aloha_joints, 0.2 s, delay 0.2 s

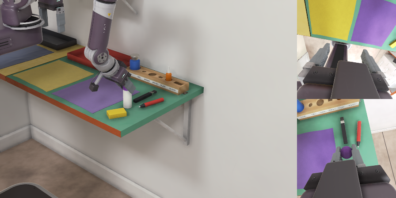R joints 55 40 56 96 -46 -47 -12, 338 -386 81, 64 0 -77, -1 -100 -1, 31. L joints -45 21 14 121 0 24 45, 284 -37 253, 0 0 -100, 0 -100 0, 94. Torso joints 811. Base. Camera -727 -1430 767, 67 59 -44, 66 -75 0
[-0.786, 0.370, 0.244, 2.118, 0.001, 0.410, 0.785, 1.00, 0.966, 0.690, 0.981, 1.668, -0.800, -0.822, -0.214, 0.33, 0.811, 0.000, 0.000, 0.000]

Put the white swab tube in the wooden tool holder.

[-0.785, 0.370, 0.244, 2.118, 0.001, 0.411, 0.783, 1.00, 0.822, 0.582, 0.889, 1.751, -0.841, -0.739, -0.070, 0.00, 0.811, 0.000, 0.000, 0.000]
